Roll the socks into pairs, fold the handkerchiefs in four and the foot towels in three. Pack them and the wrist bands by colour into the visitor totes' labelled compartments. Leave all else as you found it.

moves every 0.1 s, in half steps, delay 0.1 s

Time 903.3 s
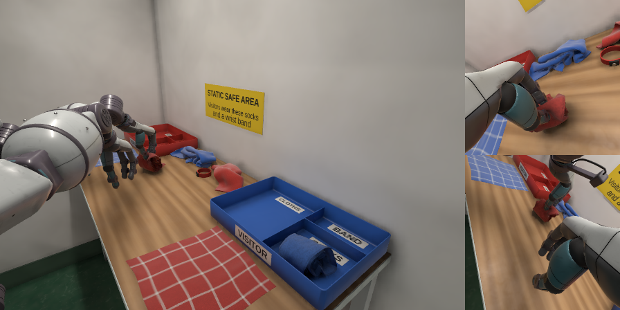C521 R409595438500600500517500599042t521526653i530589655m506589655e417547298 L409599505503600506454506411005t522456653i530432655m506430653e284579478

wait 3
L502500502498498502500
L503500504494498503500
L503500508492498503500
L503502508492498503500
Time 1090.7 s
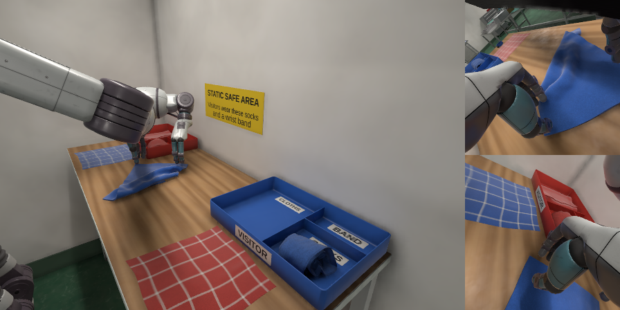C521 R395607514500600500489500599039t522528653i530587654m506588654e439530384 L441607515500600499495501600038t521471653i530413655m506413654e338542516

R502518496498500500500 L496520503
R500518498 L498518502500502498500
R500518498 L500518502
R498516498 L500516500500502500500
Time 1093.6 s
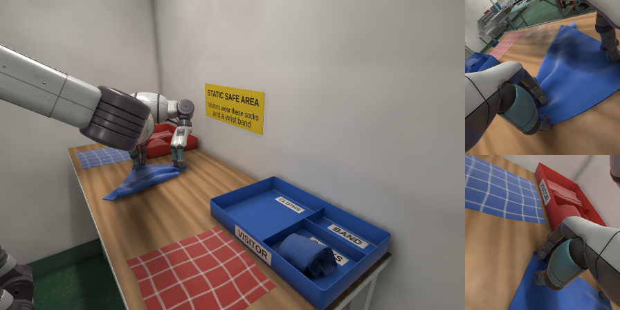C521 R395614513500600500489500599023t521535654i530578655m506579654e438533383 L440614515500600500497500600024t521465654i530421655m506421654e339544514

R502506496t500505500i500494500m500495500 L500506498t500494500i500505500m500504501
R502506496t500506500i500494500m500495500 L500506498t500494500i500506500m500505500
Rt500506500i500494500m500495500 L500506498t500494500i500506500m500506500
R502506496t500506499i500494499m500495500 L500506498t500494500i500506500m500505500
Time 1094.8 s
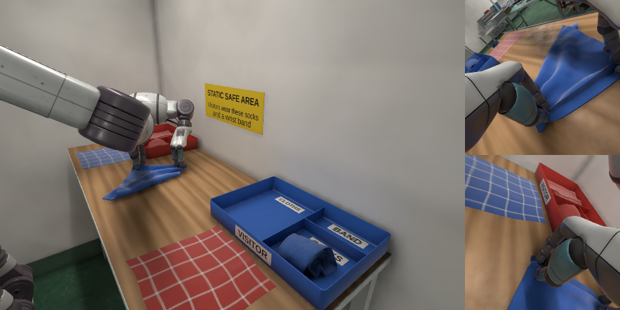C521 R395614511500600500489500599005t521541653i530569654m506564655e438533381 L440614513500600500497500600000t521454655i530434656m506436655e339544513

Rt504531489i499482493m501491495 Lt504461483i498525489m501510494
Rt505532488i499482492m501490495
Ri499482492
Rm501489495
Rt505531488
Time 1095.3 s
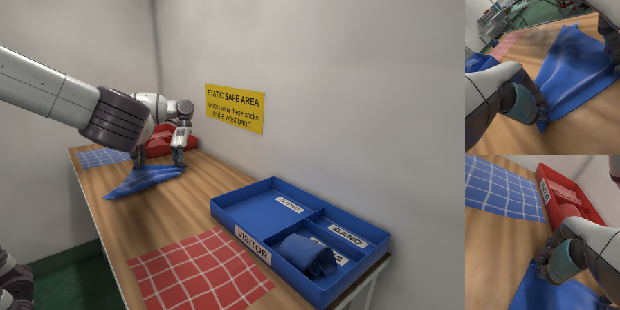C521 R395614511500600500489500599000t520545653i530566654m506564655e438533381 L440614513500600500497500600000t521452655i530435656m507436654e339544513

Rt505531487
R500498498i499481491m501488494 L498500502
R500484498500502502500 L498486502500498500500
R502466498 L500470502500496500500
R504448497500502500500 L502454500500496500500
R503442490i503481492 L500448496500496500500
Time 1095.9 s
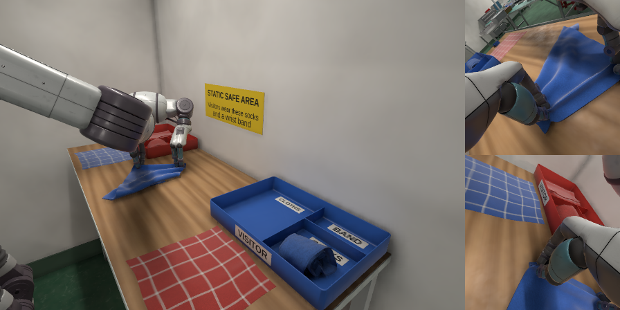C521 R396609511500600500490500600000t519545653i526565653m506564654e440531380 L440610514500600500495500600000t521452655i531435656m507436654e337544516

R504442482502500498500 L501448492500494500500
R507444475502496498500 L503448490500490498500
R512444471500492498500e527458473 L507446489500490498500
R512446467500490498500e528454471 L508446485500490496500
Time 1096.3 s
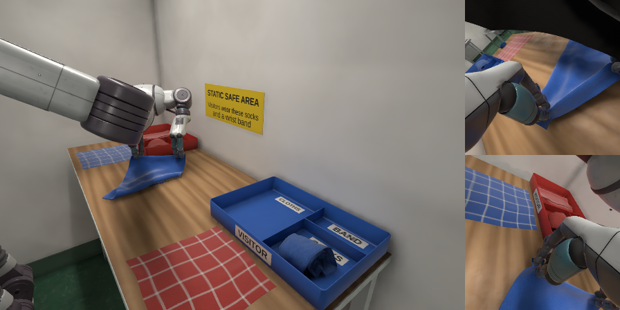C521 R397597507501600501489499599000t522545653i534564654m507562654e445525375 L441598512501600501489499599000t521452655i531435656m507436654e334543519

R515448463500488496500e526456465 L510448483502488496500
R515450460502488496500e523458460 L510448481502486496500
R515450460502486496500 L511446479500486496500
R517448460500486496500 L511448479500488496500
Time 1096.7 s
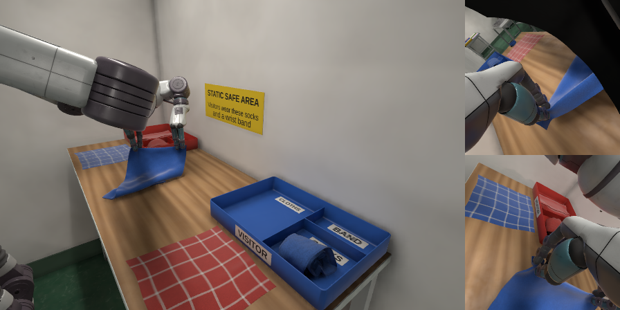C521 R400586499504600504480497598000t522545653i534564654m507562654e450516367 L443587509504600503481498598000t521452655i531435656m507436654e332543521

R515450460500488498500t503531487 L511450479502488496500
R515450461500488498500 L513448479503486494500
R517450460500488496500 L513446479501486494500
R519448460500488496500 L513448477501488494500
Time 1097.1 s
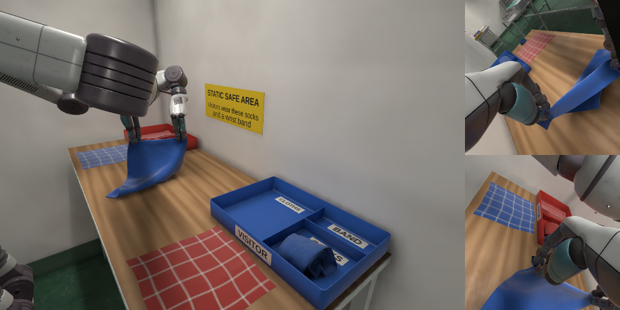C521 R403575491507600505471497596000t523545653i534564654m507561653e453507358 L446575504507600505471497596000t521452654i531435656m507436654e331543522

R519450460500488496500 L513450475501488494500e501490506
R519452460498490496500 L513452473499490494500
R519452460499490494500 L513452473499490494500
R521454458499492494500 L516454472499492494500
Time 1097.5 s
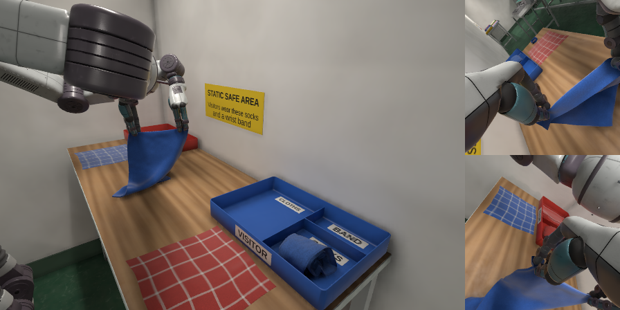C521 R407564482511599507464498593000t523545653i534564654m507561653e455499348 L448564499510599506464498593000t521452654i531435656m507436654e331541522

R523452458499492494500 L518452470499492494500
R525452459497492494500e505456460 L518450470499492492500
R523454458497492494500e503456460 L516452470499492492500
R521454458497492494500 L516454472499492494500
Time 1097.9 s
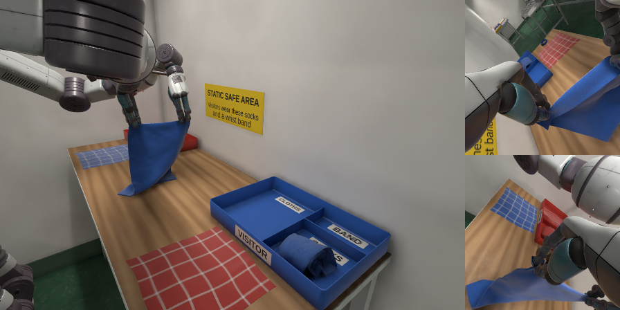C521 R412554473515599507458500591000t523545653i534564654m507561653e455491339 L452554493515599506458501591000t521452654i531435656m507436654e334540522

R523452458499492494500 L518452470499492494500
R525452459499492494500 L518454470499492492500
R523454458497492496500 L516454468499492492500
R523454458497492494500 L516452470499492492500
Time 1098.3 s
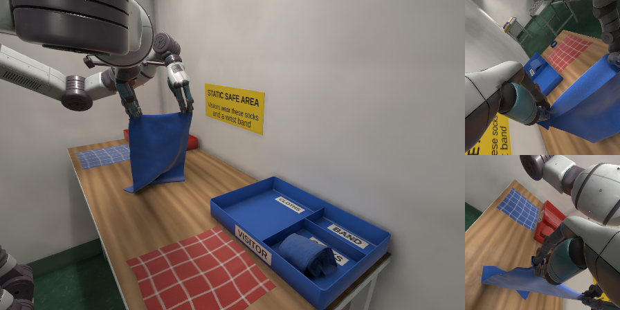C521 R417544464520598508452503588000t523545653i534564654m507561653e454484330 L456544487519598506453504588000t521452654i531435656m507436654e337538521

R523454458497492494500 L516452470499492492500
R523454458499492494500 L516454470499492492500
R523452458499492494500 L516452470499492492500
R523454460499494494500e491470461 L516454472499492494500
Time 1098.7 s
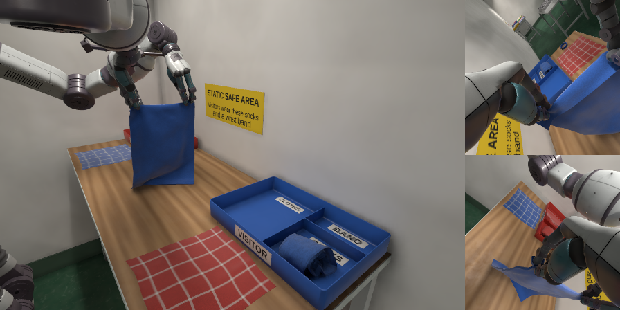C521 R422534456524597508447506585000t523545653i534564654m507561653e452480320 L459534480524597507448507585000t521452654i531435656m507436654e341536519

R520460464497494494500 L515460476499494494500
R516470472497494496500 L513468479499494494500
R511474479498496496500 L510474485
R506484487 L505484491500498498500
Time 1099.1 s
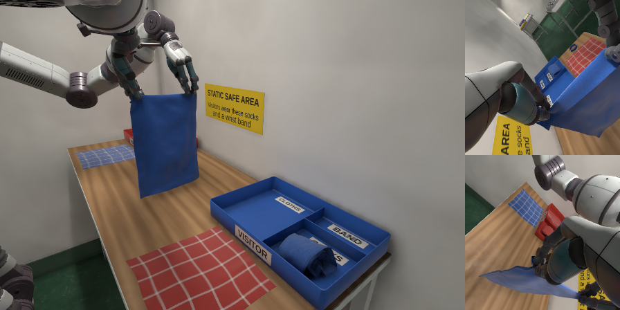C521 R426526448527596508444509582000t523545653i534564654m507561653e450475314 L462526475528596507444510582000t521452654i531435656m507436654e344534518

R503492494
R502498498
hold
hold
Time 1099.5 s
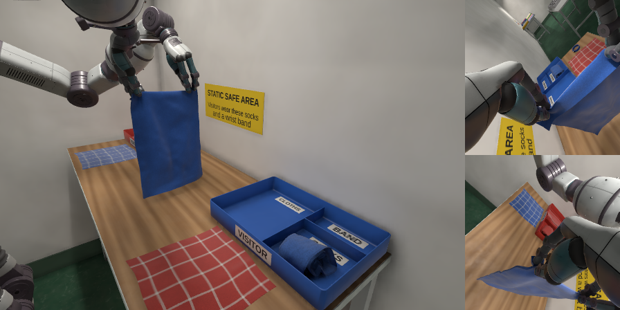C521 R426525447528596508444509582000t523545653i534564654m507561653e450475313 L462525474528596508444510582000t521452654i531435656m507436654e345534518

hold
hold
hold
hold
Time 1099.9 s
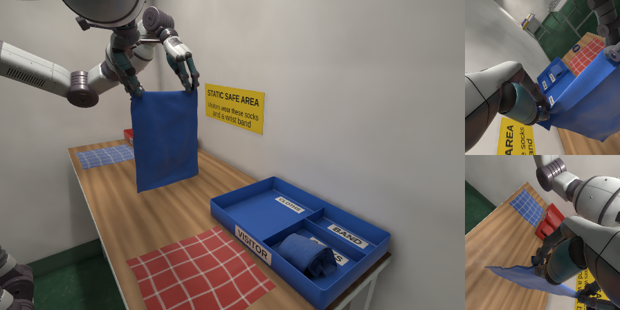C521 R427525447528596508444510582000t523545653i534564654m507561653e450475313 L462525474528596508444510582000t521452654i531435656m507436654e345534518

hold
hold
hold
R507504491 L509504489
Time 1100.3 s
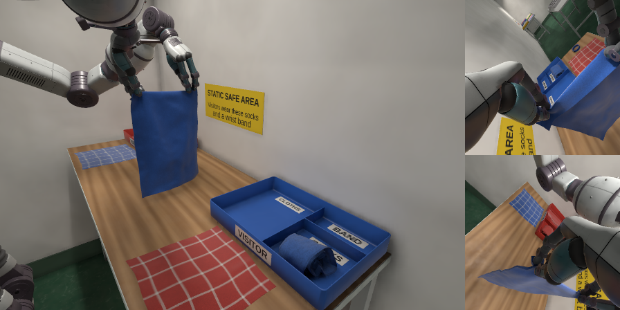C521 R427525447528596508444510582000t523545653i534564654m507561653e450475313 L462525474528596508444510582000t521452654i531435656m507436654e345534518

R515510480 L517508478
R524514467498500502500 L524512467e515486494
R529516461 L529516461500500502500e514476502
R529518461 L529518463e515482496
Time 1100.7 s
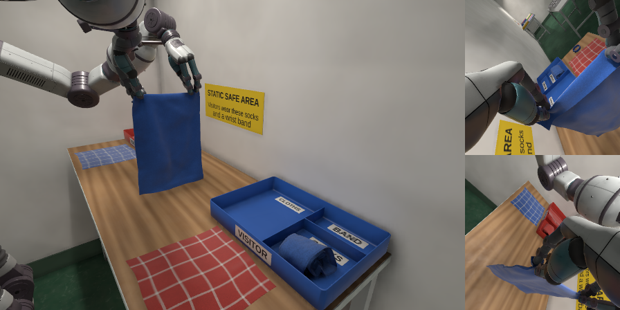C521 R430527443527596507444510582000t523545653i534564654m507561653e447476307 L466526469528596508444510582000t521452654i531435656m507436654e348531517

R522528466498500502500 L522528466498500502500e514502486
R515532480 L514534482
R507536495498500502500 L505538495498500502500
R493540511498500504500 L492540513496500502500
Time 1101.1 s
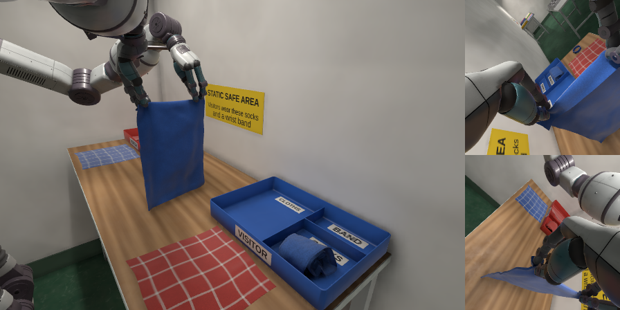C521 R434532437526596507444510582000t523545653i534564654m507561653e445478302 L470532464526596507444509582000t521452654i531435656m507436654e349533514

R481540526496500502500 L483538526
R473534537496500502500 L475532537496500500500e467534504
R469528543496500502500 L471530541496500500500e465534504
R469526543496500500500 L469528543496500502500e463528510
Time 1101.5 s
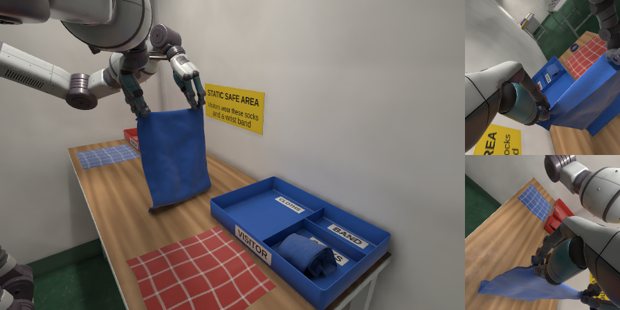C521 R430540442524597504444511582000t523545653i534564654m507561653e449481311 L466540469526597504444512582000t521452654i531435656m507436654e342539515

R469526541496500500500 L471528543496500502500
R469530539e516506554 L471530541496500502500
R469534539498500502500 L471536539496500502500
R471534537498500502500 L473536539498500502500
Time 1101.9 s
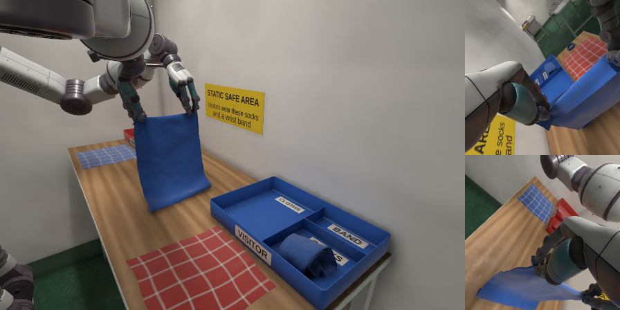C521 R424547451524597501444513582000t523545653i534564654m507561653e453483322 L460546477525597501443514581000t521452654i531435656m507436654e334544518

R473538537498500504500 L473538537498502504500
R474540535 L476538535
R474540533500500502500 L476542533498500504500
R474540533500500502500 L476542535
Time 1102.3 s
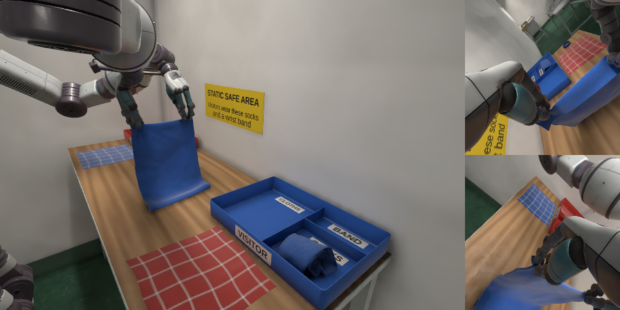C521 R419554458522597499444514581000t523545653i534564654m507561653e454488332 L455554485523597499444514582000t521452654i531435656m507436654e327547521

R474540535498500502500 L475540537498500502500
R474540535498500502500e504518549 L474540535498500504500
R474540535500500504500e502518547 L474540535
R474540535500500504500 L476540535500500502500
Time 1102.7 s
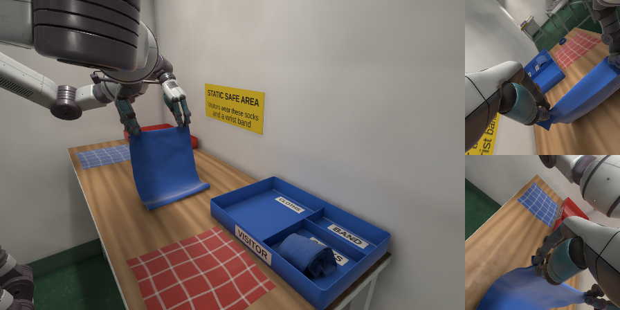C521 R413563466521598498444514581000t523545653i534564654m507561653e455492343 L449563492521598498443514581000t521452654i531435656m507436654e320549522

R474542533 L476542535498500504500
R474540533500500502500 L476540535
R474540533500500504500 L476540533500500504500
R474542533500500504500 L476544533500500504500
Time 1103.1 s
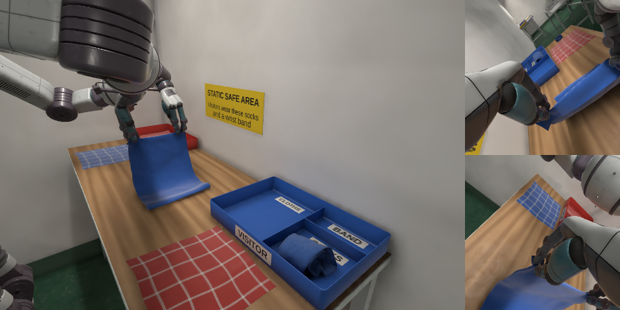C521 R408571473519598497443513581000t523545653i534564654m507561653e455498352 L444571500519598497443514581000t521452654i531435656m507436654e314552524

R476542533500500504500 L478542534500500504500
R476542533500500504500 L478542534499500506500
R476544531499500506500 L476544533499500506500
R476544531e489524539 L476542533498498504500
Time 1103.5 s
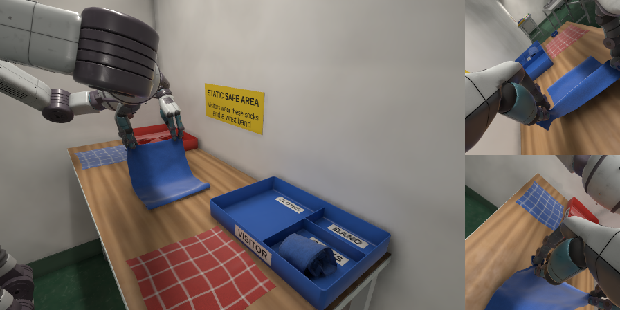C521 R403580480515599496443512581000t523545653i534564654m507561653e453505361 L439580507516599496443512581000t521452654i531435656m507436654e310553524

R476544531500498504500 L476544533498498504500
R476540533500498504500 L476542533500500504500
R476544531499500506500 L476546533499500506500
R476546531501500506500 L478544532499500506500
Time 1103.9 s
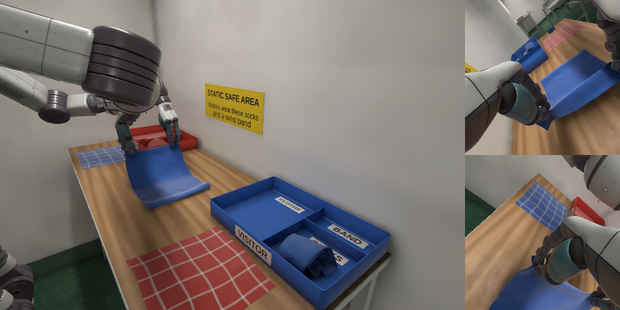C521 R398589487512599495442511581000t523545653i534564654m507561653e451510369 L434590514513599495442512581000t521452654i531435656m507436654e306554525

R478544532501500506500 L480542532501500506500
R478544530501500506500 L478542532503500508500
R478542530503500508500 L476544531503500508500
R479540528503500508500 L480538528503500508500
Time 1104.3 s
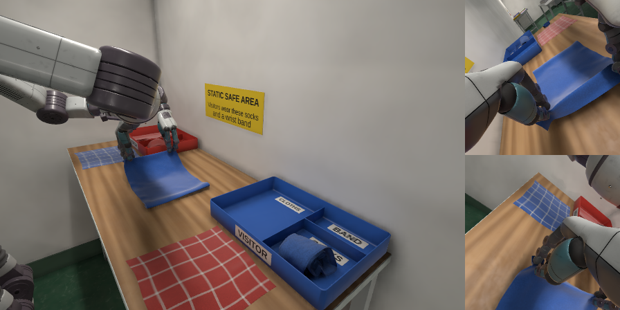C521 R393599494507600495441508581000t523545653i534564654m507561653e447518376 L429599520508600495442508581000t521452654i531435656m507436654e304554525

R483534522503500506500 L483536524503500508500
R488528517503500506500m500491496e490518513 L490526519
R493520511 L490520513502500504500
R495510507 L495510505
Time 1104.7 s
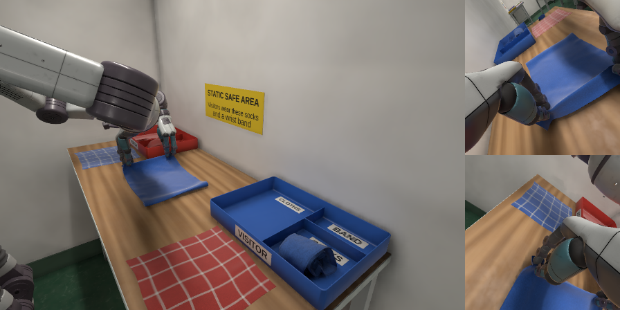C521 R390605498502600497441504581000t523545653i534564654m507560653e445522379 L425605525503600497441505581000t521452654i531435656m507436654e304554525

Rt502532487
L500500500
hold
hold
